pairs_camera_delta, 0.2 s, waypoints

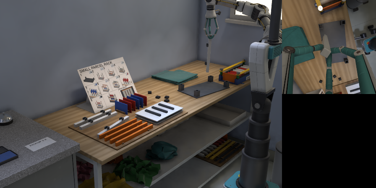R 518 -419 2688, 7 94 35, -3 35 -94, 10, tips 0 -22 198, 3 4 197, -6 4 197. Base. Camera 945, 0 -93 -36

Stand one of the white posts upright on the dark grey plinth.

position x=+21 y=-8 z=+33 rotation rx=+0.1 ry=-19.0 rz=-8.2 grip=+20 thumb thumb_x=+0 thumb_y=+40 thumb_z=-17 index index_x=-9 index_y=-26 index_z=-9 middle middle_x=+14 middle_y=-27 middle_z=-13 | base forward=+0 left=+0 turn_left=+0.0
